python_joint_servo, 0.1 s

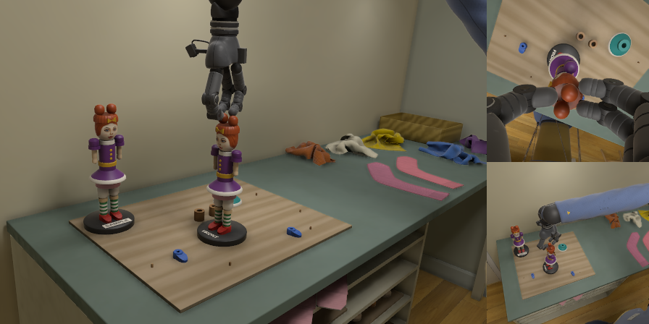R joints 143 4 -130 92 -58 51 -105, 755 56 295, 0 -5 -100, 12 -99 5, 23, tips 0 -24 158, 15 22 160, -15 22 160. Torso joints 513. Camera 290 885 488, 42 -86 -30, -89 -46 6
arm.servo_j([2.487, 0.067, -2.267, 1.599, -1.007, 0.892, -1.824])
arm.gripper.move(0.023)
arm.move_thumb(0.000, -0.024, 0.158)
arm.move_index(0.015, 0.022, 0.160)
arm.move_middle(-0.015, 0.022, 0.160)
torso.move(0.513)

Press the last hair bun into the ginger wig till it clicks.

arm.servo_j([2.498, 0.112, -2.264, 1.615, -0.997, 0.887, -1.832])
arm.move_thumb(0.000, -0.023, 0.158)
arm.move_middle(-0.015, 0.021, 0.160)
